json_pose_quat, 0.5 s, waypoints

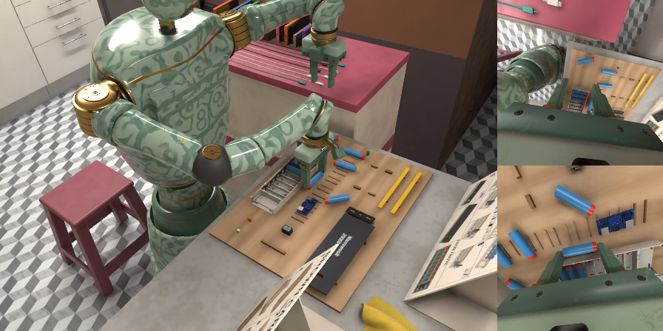R 478 85 49, 0 1 -100, -5 -100 -1, 64. L 383 275 219, 0 0 -100, 100 -2 0, 44. Base. Camera 916 -653 851, -51 55 -66, 78 62 -8
{"right": {"position": [0.478, 0.085, 0.049], "rotation": [0.006, -1.000, 0.027, -0.002], "gripper": 0.064}, "left": {"position": [0.383, 0.275, 0.219], "rotation": [0.002, 0.713, 0.701, 0.000], "gripper": 0.044}, "base": [0.000, 0.000, 0.000]}

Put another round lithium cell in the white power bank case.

{"right": {"position": [0.459, 0.082, 0.074], "rotation": [0.004, -0.981, -0.194, -0.005], "gripper": 0.053}, "left": {"rotation": [0.004, 0.716, 0.698, -0.002]}, "base": [0.000, 0.000, 0.001]}
